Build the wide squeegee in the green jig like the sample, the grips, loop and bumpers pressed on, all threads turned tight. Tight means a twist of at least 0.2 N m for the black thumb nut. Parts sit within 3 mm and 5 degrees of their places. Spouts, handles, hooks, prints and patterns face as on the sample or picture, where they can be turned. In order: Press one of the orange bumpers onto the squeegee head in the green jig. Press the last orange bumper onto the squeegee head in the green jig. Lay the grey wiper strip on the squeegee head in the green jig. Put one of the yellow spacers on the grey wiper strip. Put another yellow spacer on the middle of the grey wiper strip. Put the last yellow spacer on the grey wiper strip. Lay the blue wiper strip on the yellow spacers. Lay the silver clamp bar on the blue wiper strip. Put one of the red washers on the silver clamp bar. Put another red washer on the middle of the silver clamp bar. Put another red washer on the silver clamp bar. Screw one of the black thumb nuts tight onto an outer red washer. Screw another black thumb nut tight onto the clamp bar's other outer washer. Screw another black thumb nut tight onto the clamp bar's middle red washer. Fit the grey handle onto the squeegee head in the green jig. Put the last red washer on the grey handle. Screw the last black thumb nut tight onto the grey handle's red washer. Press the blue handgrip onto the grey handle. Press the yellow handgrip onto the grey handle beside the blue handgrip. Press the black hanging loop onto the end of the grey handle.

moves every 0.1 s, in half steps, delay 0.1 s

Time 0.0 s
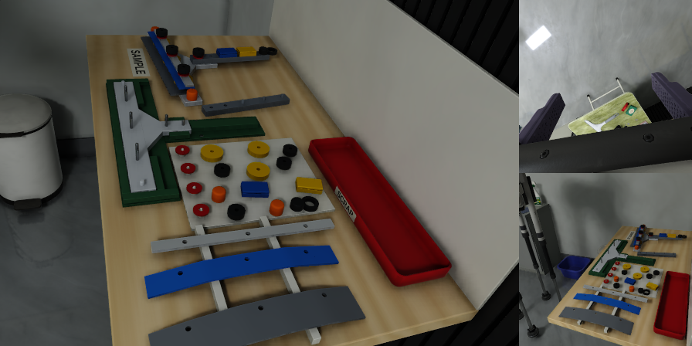C539 R375555251501600500503500600110e399518336

hold
B503499502
B511495508
B522490516
B533485524
B543480531
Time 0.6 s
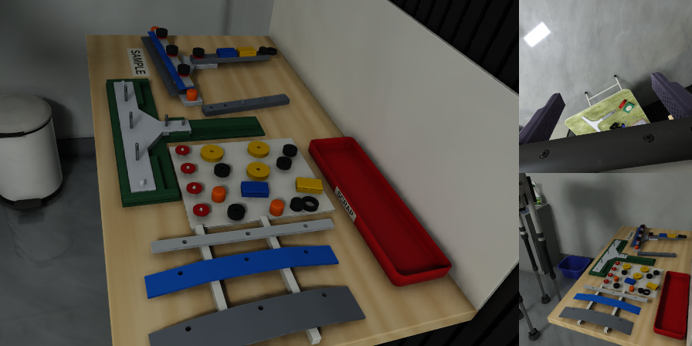C539 R385555252501600500500500600110e405518337

B550477536
B555476540
B559475542
B560475543
B558475542
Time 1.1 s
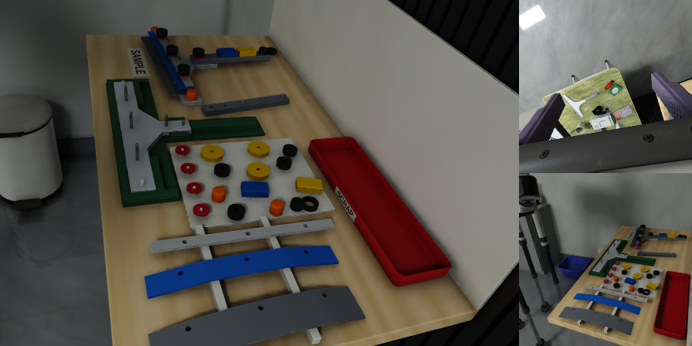C539 R432555257501600500485500599110e436518344

B554476540
B548479536
B541482530
B531486523
B521490515
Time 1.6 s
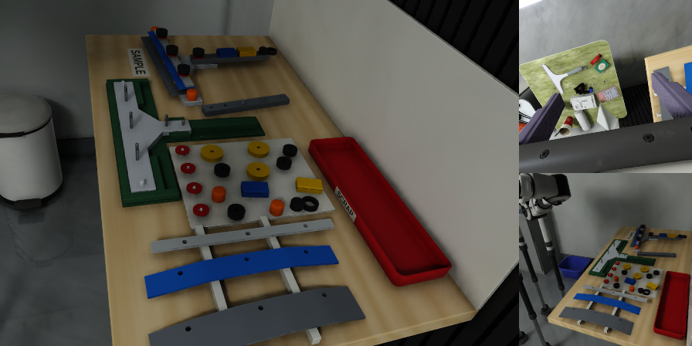C539 R473555269500600500472500596110e468518356

B510495507
hold
hold
hold
hold
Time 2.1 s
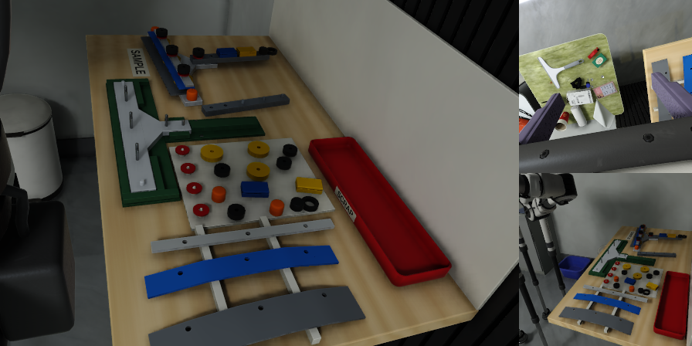C539 R479555271501600500470500596110e474518359

hold
hold
R504510521500500500460
R508522545500500500460
R515536575500500500460
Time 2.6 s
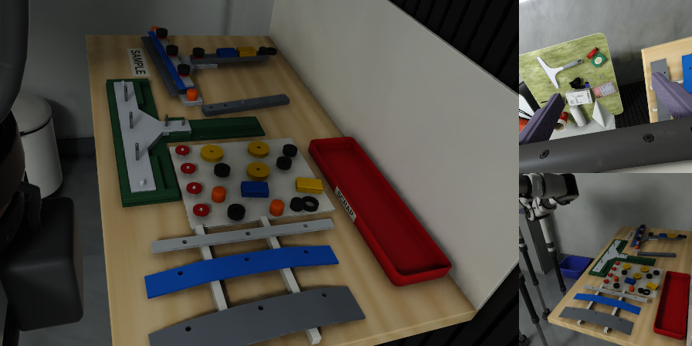C539 R479557274501600500470500596110e474518361

R518546596
R519552609
R521554615499500502460
R522556615499500502460
R522556617502500501466
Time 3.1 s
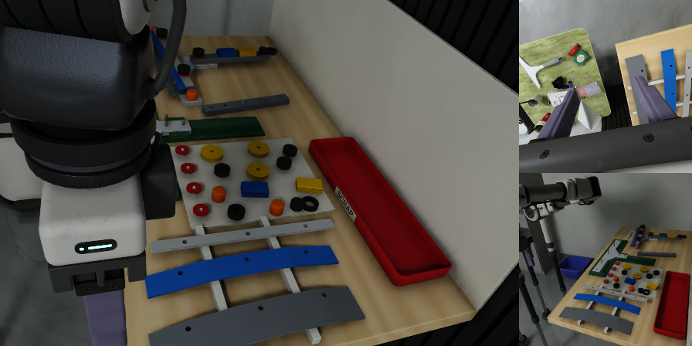C539 R485570302501600500470501596070e477525388

R520556616
R521556615500500500500
R522556615
R522556615
R522556615
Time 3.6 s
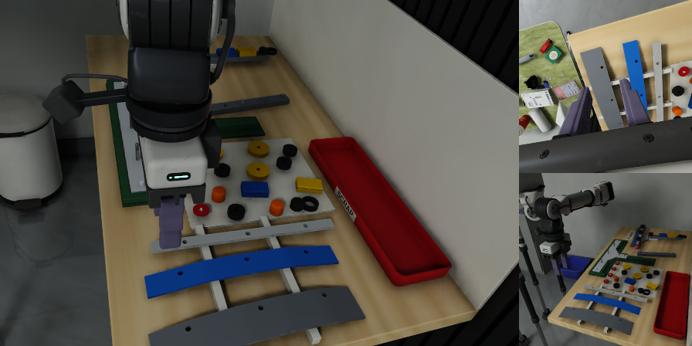C539 R491586334501600500471501596036e468535418

R521556615
R521556615
R523556614
R523556614500500500500
R523556614
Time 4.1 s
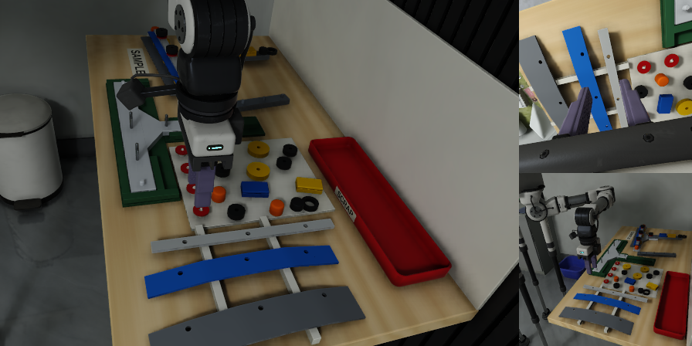C539 R497601365500600500471500596036e451546441

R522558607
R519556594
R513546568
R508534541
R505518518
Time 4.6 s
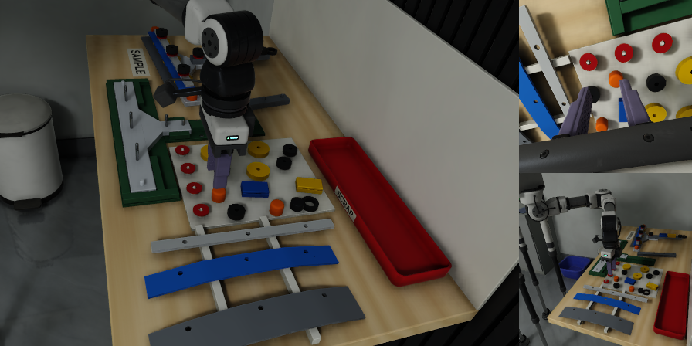C539 R501615390500600500471500596036e436554452

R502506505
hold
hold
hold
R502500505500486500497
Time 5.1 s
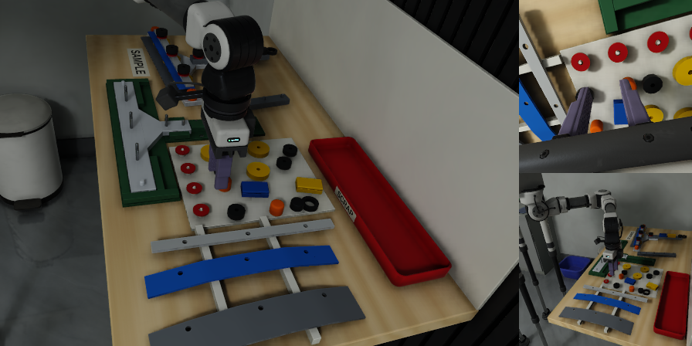C539 R501617391500600500471500596036e435555453

R505502513500468500500
R508504521500448500500
R510506526499432502500e489514506
R510506531499428502500
R511506529500432500500
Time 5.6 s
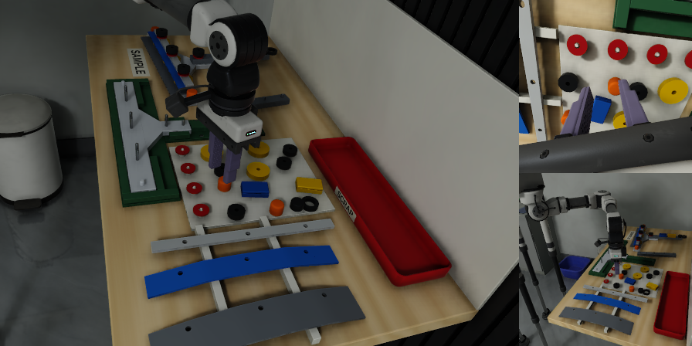C539 R503618396500600500433500574033e434556454

R508504521500448500500
R505502513500466500500
R501500507500482500500
hold
R500500500
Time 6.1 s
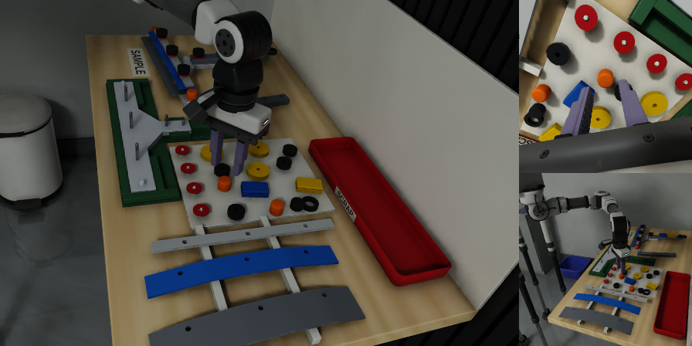C539 R504619400500600500411500546033e432557454

hold
R500502500500500500497
R501512498
R499524497
R499532497
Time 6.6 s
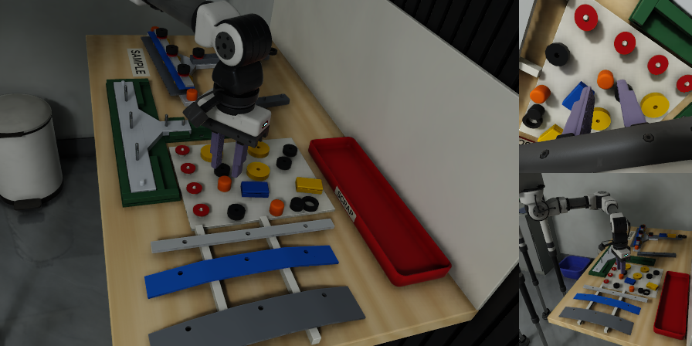C539 R505620400500600500411500546030e432557454

R498534499
R500530500
R500524500
hold
R500504500
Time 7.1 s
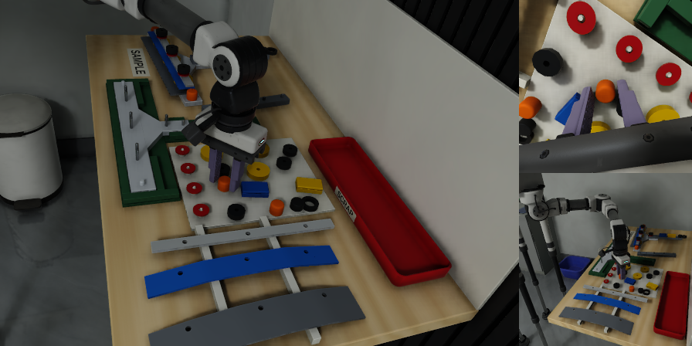C539 R504628400500600500411500546030e432561454

R500500500500500500483
hold
hold
hold
hold
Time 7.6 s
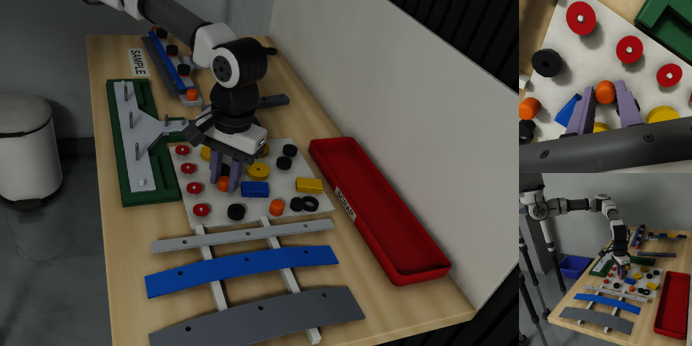C539 R504628400500600500411500546023e432561454

hold
hold
hold
R502478501
R498452504
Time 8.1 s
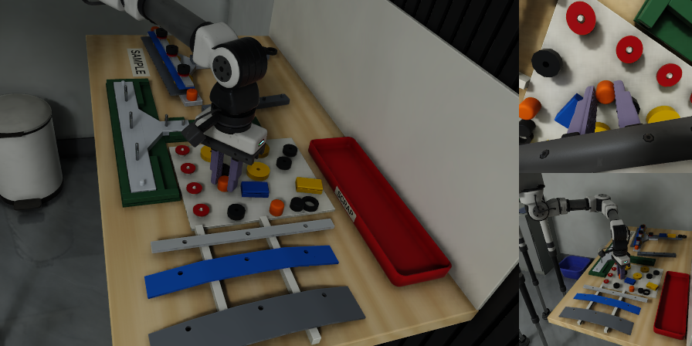C539 R504628400500600500411500546022e432561454

R485430519
R467424540e455470521
R445446567
R426478590
R418496599
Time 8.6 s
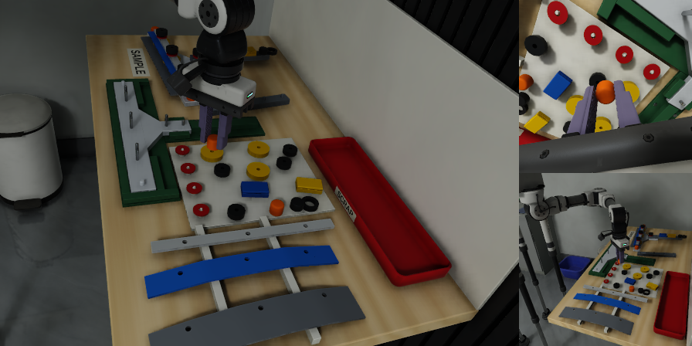C539 R495612411500600500411500546022e422554459

R415500600
R415500600
R417500601
R420502600
R420502600503500499500e391502488
